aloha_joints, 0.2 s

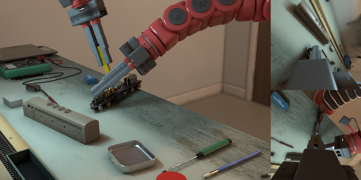R joints -8 32 19 -10 6 -24 116, 594 -252 946, -15 29 -94, -51 80 33, 10. L joints -28 9 -10 15 -49 -13 110, 654 -185 899, 79 -22 -57, 43 -45 78, 0. Torso joints 830. Camera 991 447 1140, -54 -78 -32, -82 58 -3
[-0.488, 0.155, -0.172, 0.256, -0.847, -0.219, 1.924, 0.00, -0.134, 0.566, 0.328, -0.169, 0.110, -0.427, 2.024, 0.12, 0.830]

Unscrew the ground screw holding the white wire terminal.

[-0.486, 0.156, -0.173, 0.255, -0.843, -0.220, 1.920, 0.00, -0.135, 0.568, 0.329, -0.170, 0.103, -0.426, 2.026, 0.01, 0.830]
